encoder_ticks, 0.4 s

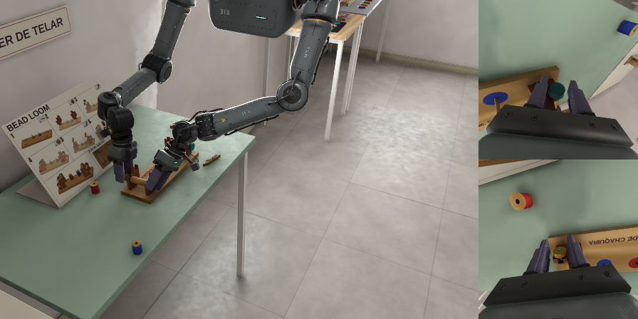R joints 19 12 -6 73 -63 -76 -24, 517 -244 59, 12 -1 -99, -99 0 -12, 36. L joints 37 5 -79 67 -7 -45 -4, 517 -122 58, 55 -30 -78, 81 0 58, 41. Torso joints 702. Base. Camera 1431 608 952, -75 -34 -57, -43 90 1
2263,2185,1980,2873,1327,1182,1778,36,2465,2101,1144,2816,1966,1531,2001,41,702,0,0,2048

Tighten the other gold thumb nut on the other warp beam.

2141,2402,1701,3094,1773,1423,1711,22,2465,2019,1391,2687,1617,1520,2067,28,702,0,0,2048
